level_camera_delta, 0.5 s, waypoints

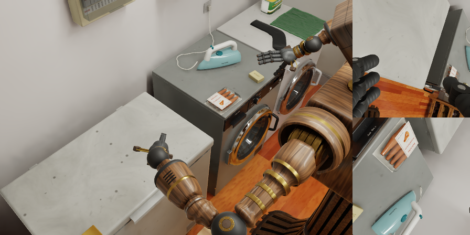R 440 1103 1344, -76 64 10, -65 -74 -20, 126, tips 0 -83 141, 23 82 142, 0 82 142, -23 82 142. L -88 1116 847, -4 71 70, 29 -66 69, 79, tips 0 49 145, 23 -47 147, 0 -47 147, -23 -47 147. Camera 2199, -1 74 67, 100 2 0

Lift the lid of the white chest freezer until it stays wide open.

R530542499487539519500t500500500i500500500m500500500r500500500 L520596517532466499500t500500500i500500500m500500500r500500500
